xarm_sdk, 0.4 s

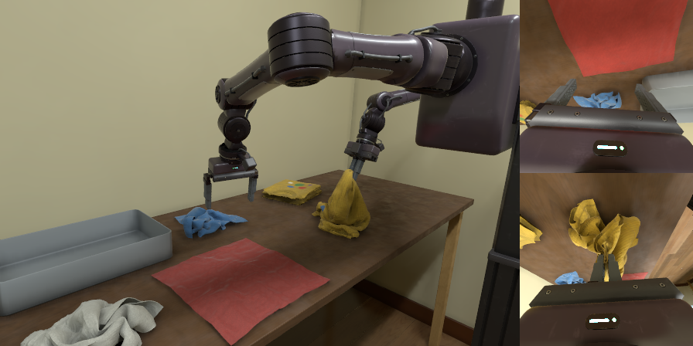R 415 -110 968, 5 42 -91, -100 10 -1, 7. L 472 399 977, 20 -10 -98, 30 95 -4, 110. Base. Camera -202 935 1271, 70 -67 -25, -69 -73 2
right.set_servo_cartesian([414.9, -109.8, 967.5, -179.2, 24.8, -95.2])
right.set_gripper_position(54)
left.set_servo_cartesian([471.5, 399.2, 977.3, -177.9, 12.5, 163.0])
left.set_gripper_position(850)
base.move(0.0, 0.0, 0.0)

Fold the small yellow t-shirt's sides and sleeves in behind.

right.set_servo_cartesian([413.3, -94.7, 1043.3, -179.6, 31.2, -98.6])
right.set_gripper_position(35)
left.set_servo_cartesian([461.6, 393.2, 994.8, -178.6, 20.7, 151.5])
base.move(-0.1, 0.0, 0.0)
